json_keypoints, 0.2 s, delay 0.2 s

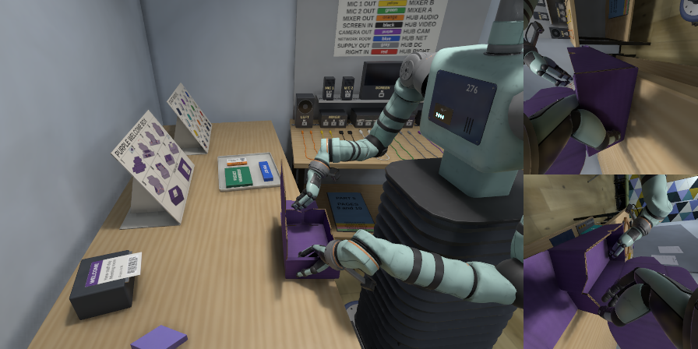R 433 -94 76, 63 -9 -78, 18 98 3, 6, tips 12 27 103, 17 46 104, 2 46 104. L 464 113 20, 70 2 -71, 6 99 9, 3, tips 9 -31 103, 16 -46 104, 2 -47 103. Base. Camera 601 625 590, -8 -87 -48, -100 10 -2
{"right": {"points": [358.4, -83.5, 169.4, 431.1, -107.0, 76.0, 435.8, -81.4, 76.8], "thumb": [12.2, 27.0, 103.4], "index": [17.3, 45.6, 104.4], "middle": [1.8, 45.7, 103.6]}, "left": {"points": [379.8, 110.7, 105.9, 464.6, 124.9, 21.4, 463.3, 101.6, 19.4], "thumb": [9.1, -30.6, 103.1], "index": [16.3, -46.5, 103.7], "middle": [2.4, -46.9, 103.4]}, "base": [0.0, 0.0, 0.000]}

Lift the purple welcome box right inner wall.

{"right": {"points": [342.2, -123.6, 208.8, 388.2, -136.0, 95.1, 410.3, -87.2, 112.8], "thumb": [12.1, 14.0, 104.7], "index": [17.3, 63.6, 105.4], "middle": [3.6, 63.6, 105.4]}, "left": {"points": [379.4, 110.6, 98.2, 465.2, 123.3, 14.7, 464.1, 103.4, 12.9], "thumb": [16.5, -60.4, 87.2], "index": [16.7, -29.1, 94.9], "middle": [3.5, -38.7, 99.7]}, "base": [0.1, -0.1, 0.000]}
